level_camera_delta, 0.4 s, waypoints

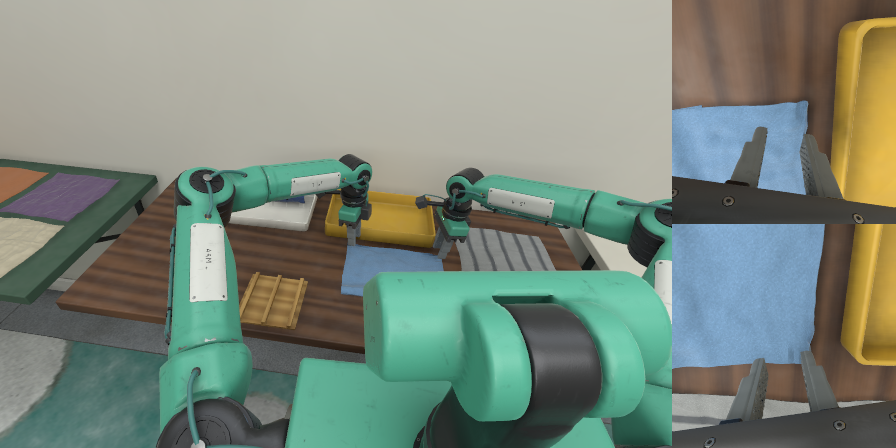R 310 640 711, -8 100 0, -7 -1 100, 32. L 75 638 751, 8 100 -2, 37 -1 93, 32. Base. Camera 698, 2 62 78, 100 -4 0

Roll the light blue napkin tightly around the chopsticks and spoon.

R498488459502449498500 L491488459502551502500 B500500500
